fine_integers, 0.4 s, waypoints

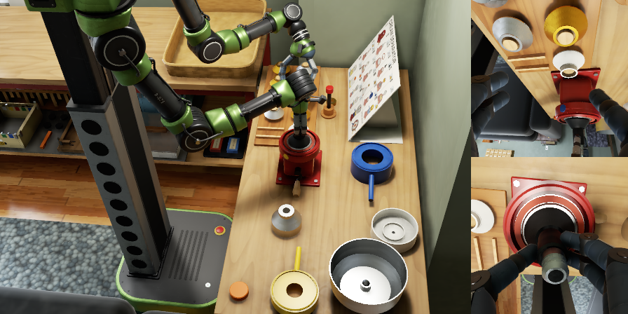R 502 86 932, 1 -4 -100, 18 -98 5, 21, tips 0 -19 144, 12 19 146, -12 20 146. L 470 357 910, -15 -56 -81, 96 -27 0, 85, tips 0 52 146, 12 -51 147, -12 -51 147. Base. Camera 614 -1252 2190, -17 68 -72, 98 16 -9
50177,8591,93179,30844,2763,78,2138,0,-1881,14394,1152,1939,14581,-1151,1995,14606,47022,35720,90966,21353,16267,-6836,8550,0,5181,14569,1152,-5083,14673,-1152,-5075,14676,0,0,0

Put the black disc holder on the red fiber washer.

50177,8466,94517,30784,2714,148,2838,0,-2279,14423,1151,2346,14610,-1152,2418,14633,43065,43551,87452,25228,15333,-4129,8572,0,5230,14565,1151,-5091,14678,-1152,-5020,14679,3,6,1
